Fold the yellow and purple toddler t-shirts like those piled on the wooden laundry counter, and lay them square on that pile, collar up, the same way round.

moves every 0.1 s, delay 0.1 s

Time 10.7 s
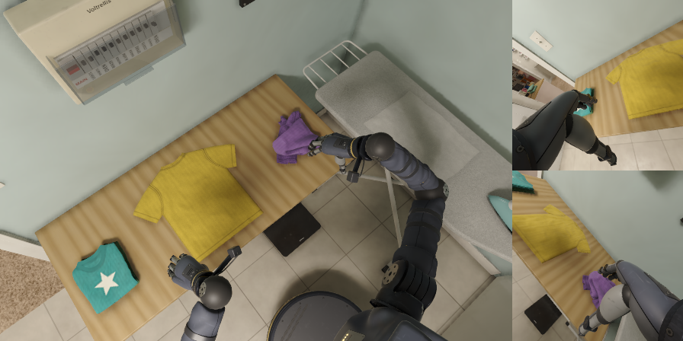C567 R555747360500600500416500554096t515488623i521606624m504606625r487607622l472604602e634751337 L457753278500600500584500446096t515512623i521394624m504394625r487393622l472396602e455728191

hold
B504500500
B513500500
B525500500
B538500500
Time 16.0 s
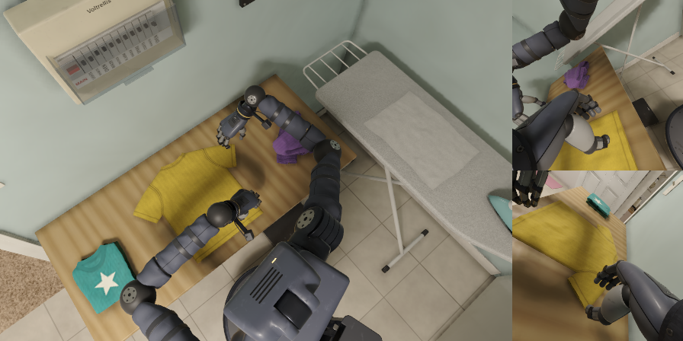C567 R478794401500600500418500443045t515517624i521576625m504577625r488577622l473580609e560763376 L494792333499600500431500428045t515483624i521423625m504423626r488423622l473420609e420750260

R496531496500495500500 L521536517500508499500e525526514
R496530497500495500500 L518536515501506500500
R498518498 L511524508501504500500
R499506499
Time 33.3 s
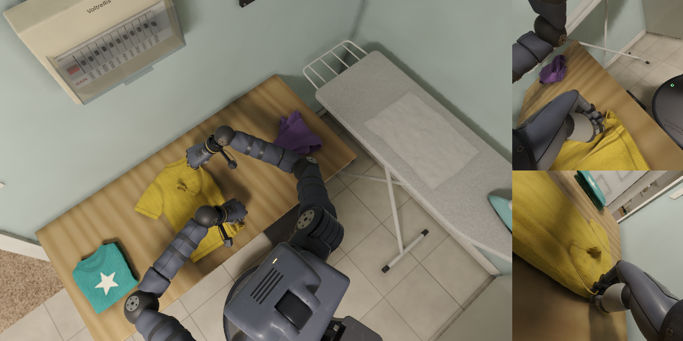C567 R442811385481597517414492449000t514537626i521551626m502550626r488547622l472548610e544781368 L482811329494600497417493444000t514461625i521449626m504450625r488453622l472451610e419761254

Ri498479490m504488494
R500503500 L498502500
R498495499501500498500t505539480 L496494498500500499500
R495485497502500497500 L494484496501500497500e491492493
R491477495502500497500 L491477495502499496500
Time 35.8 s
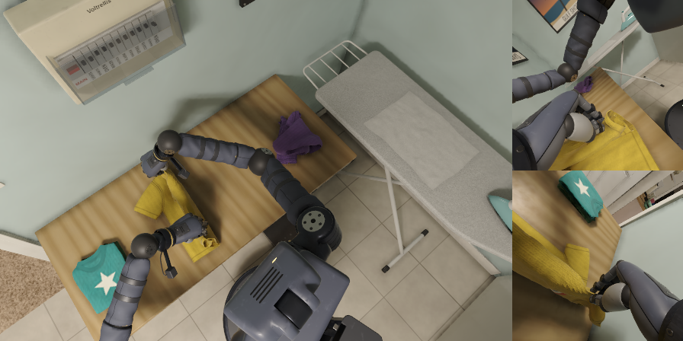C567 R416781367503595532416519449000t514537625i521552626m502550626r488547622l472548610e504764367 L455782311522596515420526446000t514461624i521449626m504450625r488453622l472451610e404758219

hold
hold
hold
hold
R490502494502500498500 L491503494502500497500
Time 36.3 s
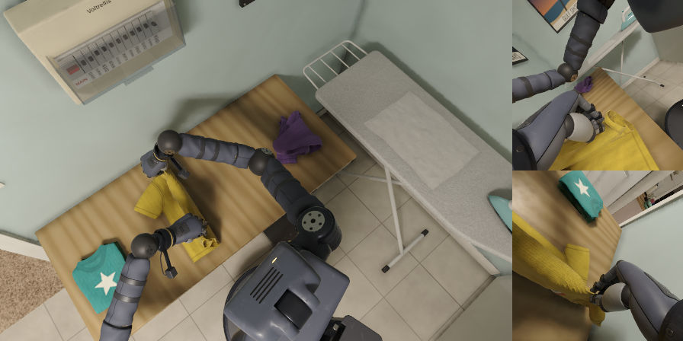C567 R416781367503595531416519449000t514537625i521552626m502550626r488547622l472548610e504764367 L455782311522597515420526446000t514461624i521449626m504450625r488453622l472451610e404758219

R481505487503500496500 L482506487504500494500
R477508483504500495500t505539481 L477509484505500493500
R478511484504500495500 L477510484505500494500
R481513486503500495500 L480512486504500494500
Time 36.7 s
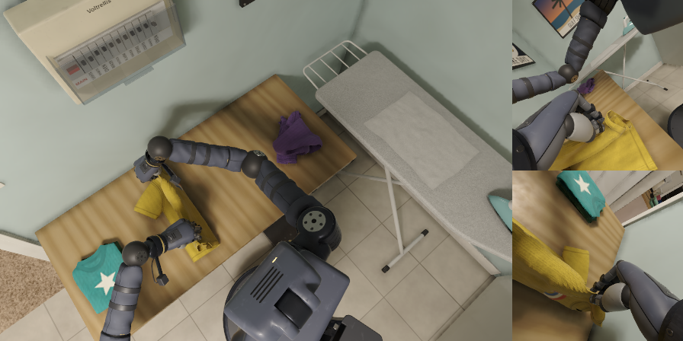C567 R410783363507593535417525450000t514537625i521552626m502550626r488547622l472548610e497762364 L449784307528594519422534447000t514461624i521449626m504450625r488453622l472451610e405763211

R482514488503500496500 L482513488503500495500
R482516488503500496500 L482515488503500495500
R483518488502500497500 L482517488503500495500
R484519488502500497500 L483518488503500495500e505508487
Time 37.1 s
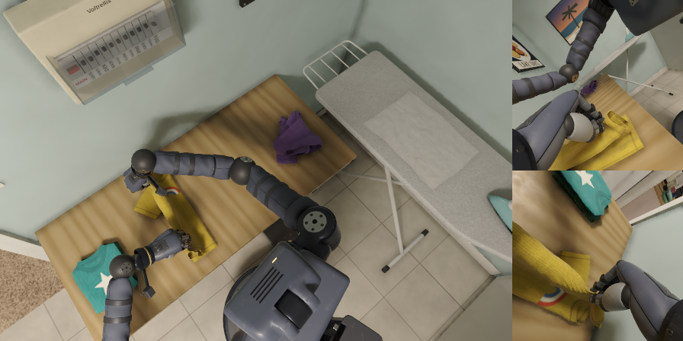C567 R402789357514591539419533451000t514538626i521552626m501550626r488547622l472548610e488760357 L441790302536590525426543449000t514460624i521449626m504451625r488453622l472451610e407768203

R484518489503500497500 L484517489503500496500
R484518489503500497500 L484517489502500496500
R484518489502500498500 L484517488502501497500
R484518488501500498500 L483518488502501497500
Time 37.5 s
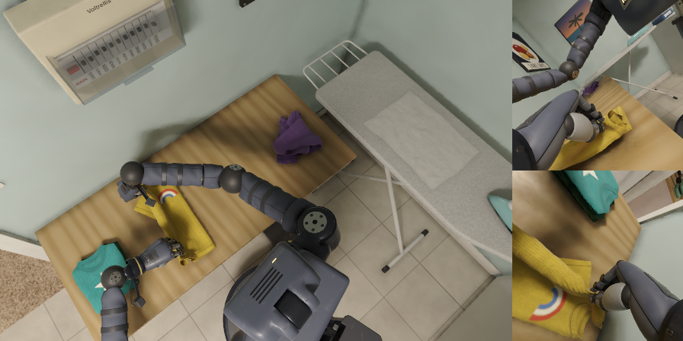C567 R395797352519589542421539453000t514538626i521552626m501550626r488547622l472548610e481759349 L434797297542586528429551451000t514460624i521449626m504451625r488453622l472451610e410772197

R483517488501500498500 L483517489501500497500
R483517488502500498500e482489478 L484518489501500498500
R484516489e483487479 L485516489502500498500
R490509494501500500500e490491487 L491510493
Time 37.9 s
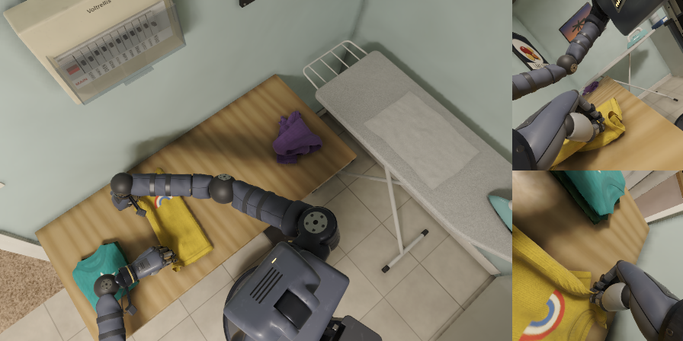C567 R388805347522587544422543454000t515538626i521552626m501550626r488547622l472548610e473756340 L427805292545584530431555453000t514460624i521449626m504451625r488453622l472451610e412774195

R497503498 L497503498
hold
R501500501 L501500501
hold
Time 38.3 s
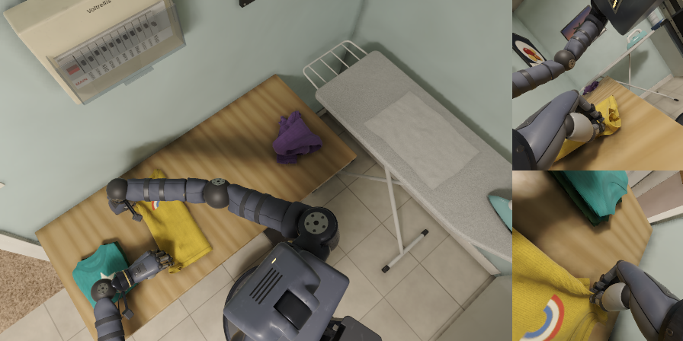C567 R386807346522587545422543454000t515538626i521552626m501550626r488547622l472548610e471754336 L424807290547583532431556454000t514460624i521449626m504451625r488453622l472451610e412775195

hold
hold
R498501497 L499501499
R496502495 L498502499
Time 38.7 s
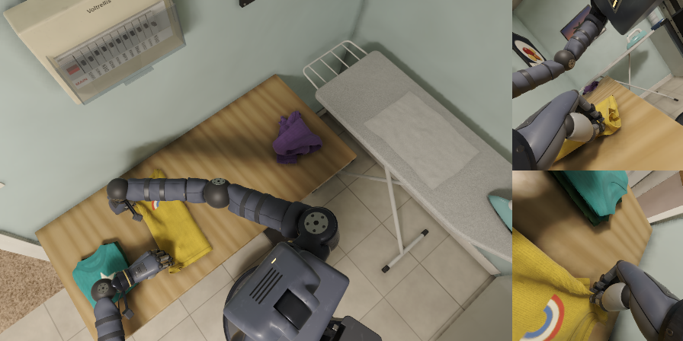C567 R386807346522587545422543454000t515538626i521552626m502550626r488547622l472548610e471754336 L424807290546583531431556454000t514460624i521449626m504451625r488453622l472451610e412775195

R494502493 L498503498
R494502494e493491492 L498503498
R497502496 L499502499
L500501500
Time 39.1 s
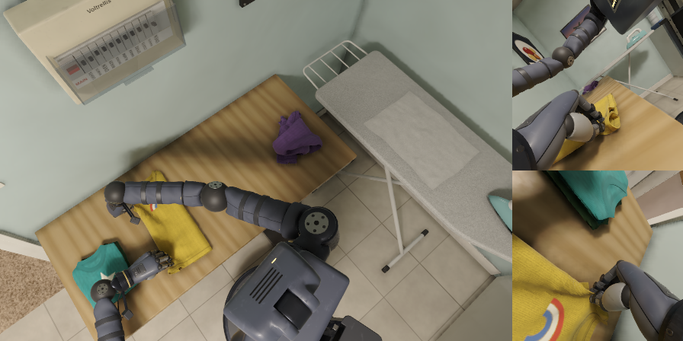C567 R383809343522587545423543454000t515538626i521552626m501550626r488547622l472548610e468752333 L424809289546583531431556454000t514460624i521449626m504451625r488453622l472451610e413775195

R500500500
hold
hold
hold
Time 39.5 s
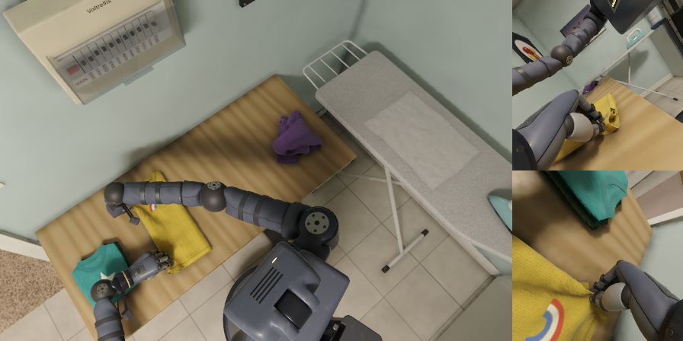C567 R383809343522587545422543454000t515538626i521552626m501550626r488547622l472548610e468751333 L424809289546583531431556454000t514460624i521449626m504451625r488453622l472451610e413776195

hold
Rt505536482i498480491m503490494r499502500l500502500 Lt505469484i498519491m501508496r500499500l500498500
R500499500t503518492i500495498m502501498r499512501l497510501 L500499500t503486493i500505497m500496499r499489501l498493501
R500498499t501491499i500514500m502518500r497525502l498524501 L500498499t501511500i500485501m499479502r499478501l498480501
R499497499t500479499i499522500m502524500r499528501l501526500e498495500 L499497499t500524501i500478501m499474502r499475501l500474500
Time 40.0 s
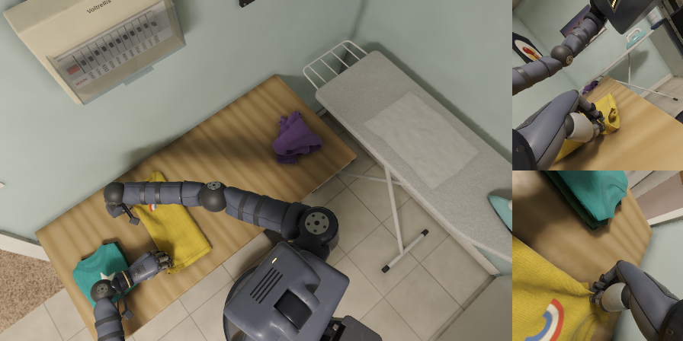C567 R383808343522587545422543454000t515538625i522553626m502552626r487553622l471554610e468751333 L424809289546583531431556454000t514460623i522448626m505448625r487447623l471447610e413775195

R499497499t500475500i499522499m501520500r501518499l502519499e498493500 L499497499t501527501i499479500m500480500r501485499
R499497499t499483500i500515499m501513499r502508498e497493500 L498496499t500516500i499485498m500490498r501492498
R498496498t500494499i500506499r501503499l501504499e497494498 L498496498i499493499m500497499r501494499l501495499
R497495498t500499500e497494497 L498495498i500497500
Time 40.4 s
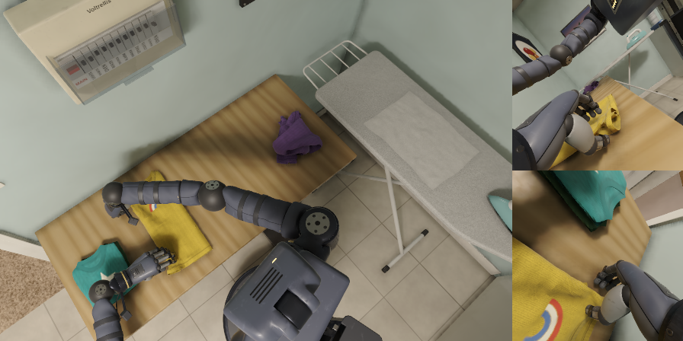C567 R383807343522587545422543454045t515516624i521576625m504576625r487576622l472577610e467749333 L423807289546583531431556454045t515484624i521424625m504424625r488427622l472423610e412775194

R497494497t500501500r500501500e497493497 L498494498t500499500r500497500
R498493498 L497493498
R498491498 L498492497
R500489497499501500500 L499490496499499500500
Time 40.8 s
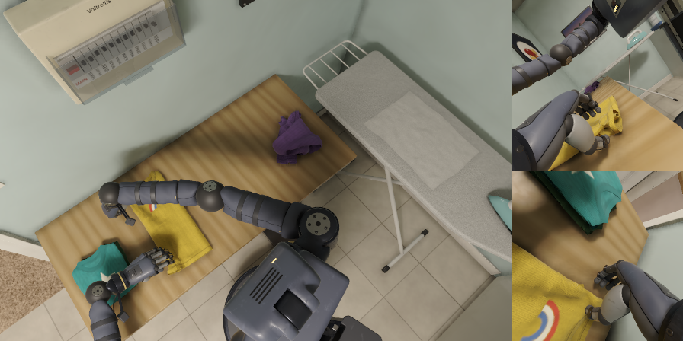C567 R381804341522587545422543454046t515517624i521577625m504577625r487578622l473579609e466746331 L422805288546583531431556454045t515483624i521423626m504423626r488423622l472421609e412774193

R506484497497505502500e510494524 L496484497498496502500
R513479499494509505500e519498542 L493478498496493505500
R519477501493511505500 L492475499495492506500
R519476500493511506500 L492475499494492506500e492479488
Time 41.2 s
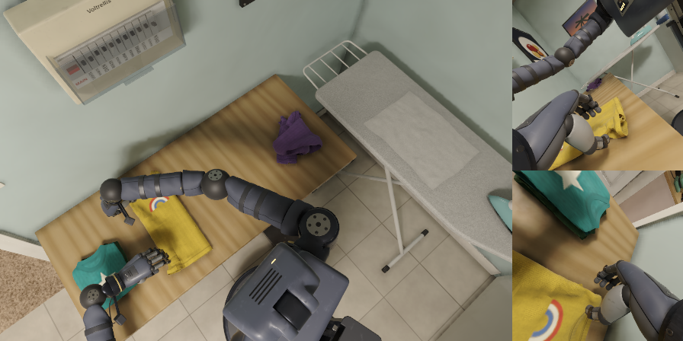C567 R384797340522590538417537459045t515517624i521577625m504577625r487578622l473579609e470744340 L419797287540586531432551446045t515483624i521423626m504423626r488423622l472421609e410770190

R518476499493511506500 L491476498494491506500
R517477499492511505500 L491476498495491506500
R517477499492511505500 L492476499495491506500
R517478500493510505500 L492478499495492506500
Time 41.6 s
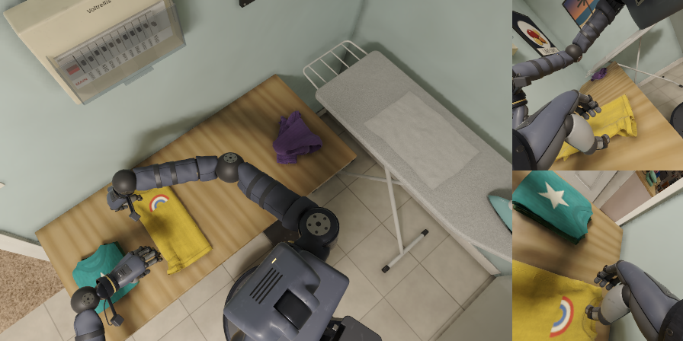C567 R392787339519595525408526470045t515517624i521577625m504577625r487578622l473579609e480745354 L415787286528592528436540434045t515483624i521423626m504423626r488423622l472421609e407762185

R511486500496506503500 L495486499497495504500
hold
R499500499500501500500
hold
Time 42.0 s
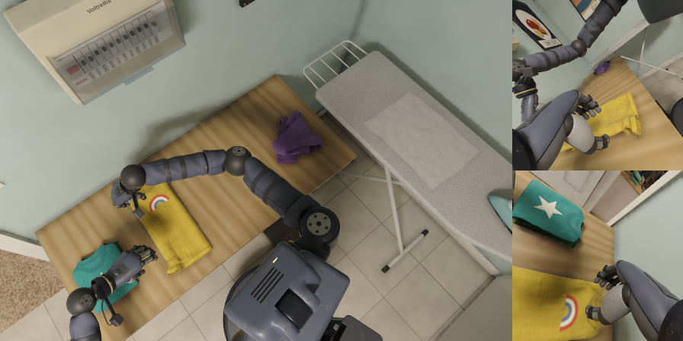C567 R396782339516597518405520476045t515517624i521577625m504577625r487578622l473579609e485746360 L413782285522594526439534429045t515483624i521423626m504423626r488423622l472421609e406757183

hold
R501500501
hold
R506501502499502501500t500495500i500505500m500505500r500505500l500505500 L498500504499497500500t500505501i500495500m500495500r500495500l500495500
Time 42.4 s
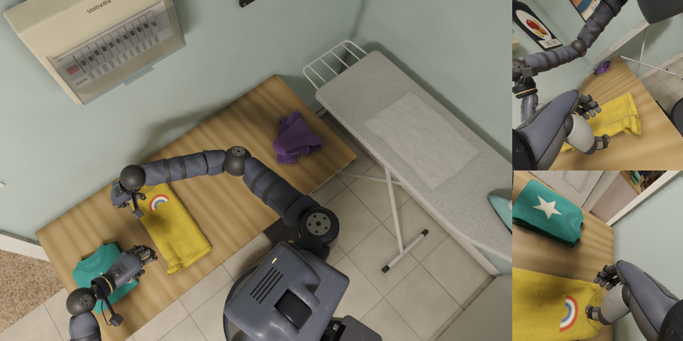C567 R396782339516597518405520477045t515517624i521577625m504577625r487578622l473579609e485746360 L413782285522594526439534429045t515483624i521423626m504423626r488423622l472421609e406757183

R517501504497507502500 L493501512497492499500
R526501506496510503500 L490501518495488499500t500504500
R529502507496511504500i500501500m500501500 L490502519495486499500
R527503506496511504500 L492503518495486499500l500499500
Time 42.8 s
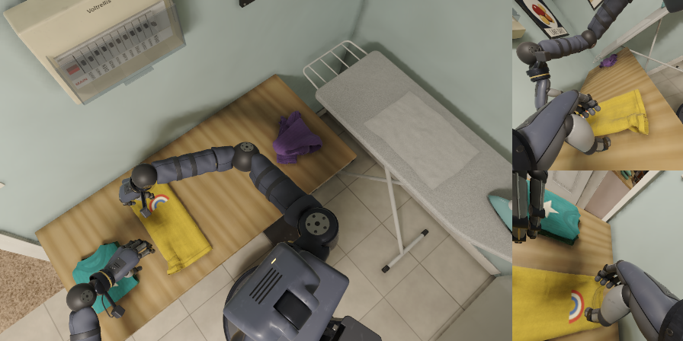C567 R403783341514598513402516486055t515512624i521582625m504582625r487582622l472584609e491748365 L410783291520595524449531420054t515488625i521418626m504419626r488418622l472416609e405757186

R524504504496511504500e527505516 L492504517495486500500
R522505503496511503500e526507513 L493506517495486500500
R522505503496511503500e525508511 L494506517495486499500
R521506503496510504500 L495507517495486499500
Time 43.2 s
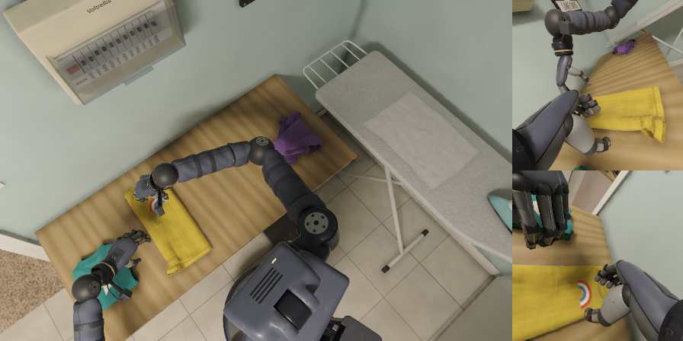C567 R414785342510599505400510502055t515512624i521582625m504582625r487582622l472584609e503752372 L406785298517596520467525409055t515488624i521418626m504418626r488418622l472415609e404755190

R519507502495510504500 L496507517495486500500e496494510
R517508501495511503500 L497508516495487500500e496494511
R515509500496511503500 L497509515496487499500e497496512
R513509499496511504500 L498509515496486499500
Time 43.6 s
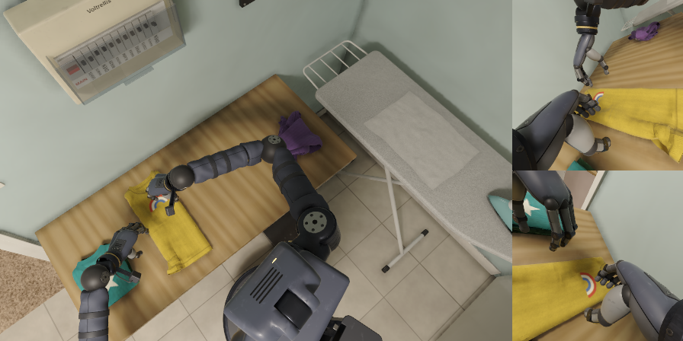C567 R421788343504600497402504518055t515512624i521582625m504582625r487582622l472584609e513756375 L404789305515598516487518402055t515488624i521418626m504418626r488418622l472415609e402753196

R512509498496511504500 L499509515495486499500
R510510497496511504500 L501510515495486499500
R508511495496511503500 L501512514496486499500
R507514494497511503500 L502514514497486498500
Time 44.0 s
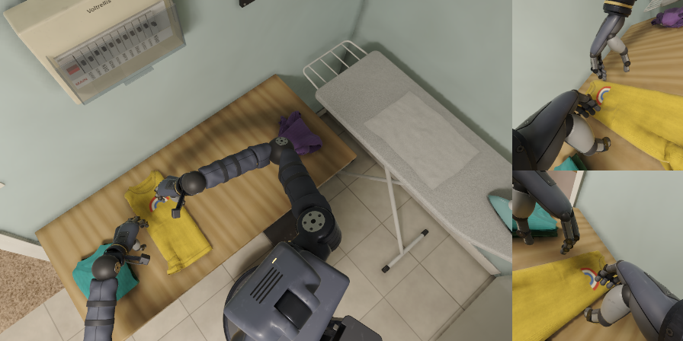C567 R426792341497600491406500534055t515512624i521582625m504582625r487582622l472584609e520760376 L404793312514598512508511401055t515488624i521418626m504418626r488418622l472415609e401753202

R506518494498511503500 L503517514497486498500
R506522494497511503500 L505520515497486498500
R505524495497512504500 L506521515497486498500
R504522496498509503500 L505519511498489498500
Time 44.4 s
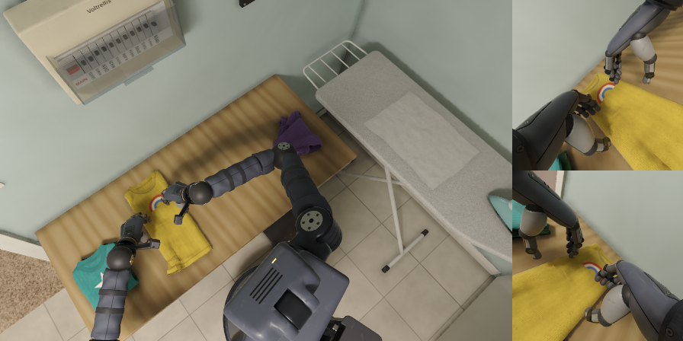C567 R428800339490599488413497549055t515512624i521582625m504582625r487582622l472584609e523766374 L406801318515598510529505404055t515488624i521418626m504418626r488418622l472415609e402756208

R502516498 L502514505499494499500
R500511499500501500500 L501511500
R500509499 L500509499
R500509500 L500509500
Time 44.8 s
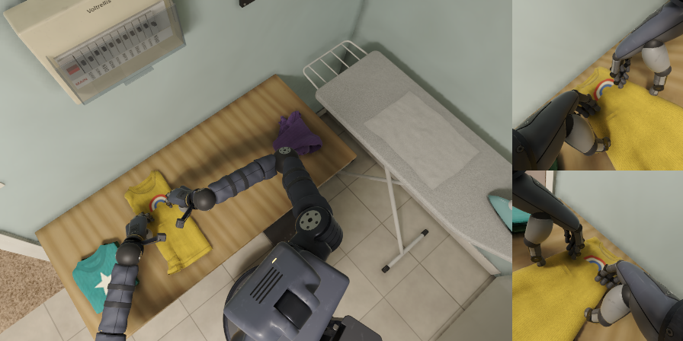C567 R429807338488598487416497555055t515512624i521582625m504582625r487582622l472584609e525771372 L407807320515598510536503407055t515488624i521418626m504418626r488418622l472415609e403759212

R500509500 L500509500
R500508500 L500508500
hold
hold
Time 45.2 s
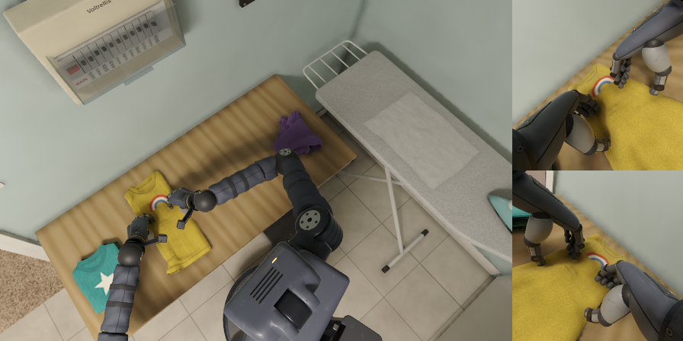C567 R429810338488598487416497555055t515512624i521582625m504582625r487582622l472584609e526773371 L406810320515598510536503407055t515488624i521418626m504418626r488418622l472415609e404761212

hold
hold
R500503500 L500503500
R500505500 L500505500t500501500
R500505500 L501505500
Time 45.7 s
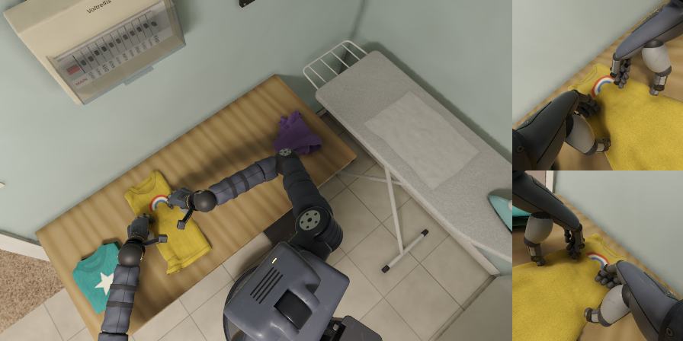C567 R429811338487598487416496554055t515512624i521582625m504582625r487582622l472584609e526773371 L406811320515598510536504407055t515488624i521418626m504418625r488418622l472415609e404761212

R500504500
L500504500
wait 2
Lm500499500
Rt500506500i500495500m500495500r500495500l500495500 Lt501495500i500505500m500505500r500505500l500505500
R500504500
Ri500495500r500495500l500495500 Lt500495500i500505500m500505500r500505500l500505500
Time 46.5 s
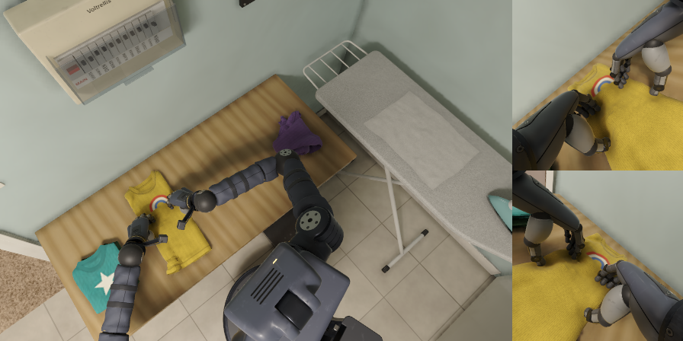C567 R429811338487598487416496555054t515512624i521581625m504581625r487582622l472583609e526773371 L407811320515598510536504407054t515488624i521419626m504419625r488419622l472417609e404762212

Ri500495500m500495500r500495500l500495500 Lt500496500i500506500m500505500r500505500l500505500
Rt499504500i500495500r500495500l500495500 Lt500496500i500506500m500505500r500505500l500505500
Rt499504500i500495500m500496500r500495500l500495500 Lt500496500i500506500m500505500r500505500l500505500
Rt499505500i500495500m500496500r500495500l500495500 Lt500496500i500506500m500505500r500505500l500505500
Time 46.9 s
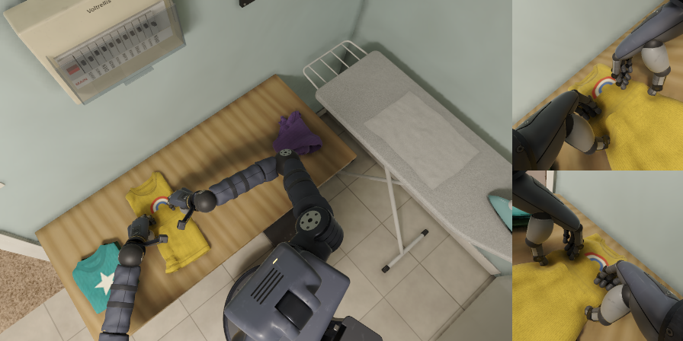C567 R429811338487598487416496554044t516515624i521574625m504575625r487575622l472576609e526773371 L407811320515598510536504407043t515484624i521427626m504425625r488425622l472424609e404762212

Ri500495500m500496500r500495500l500495500 Lt500495500i500506500m500505500r500505500l501505500
Rt500505500i500495500m500496500r500495500l500495500 Li500506500m500505500r500505500l501505500
Rt500505500i500495500m500496500r500494500l500495500 Lt500495500i500506500m500505500r500505500l500505500
Rt500505500i500495500m500496500r500494500l500495500 Lt499495500i500507500m500505500r500505500l500505500
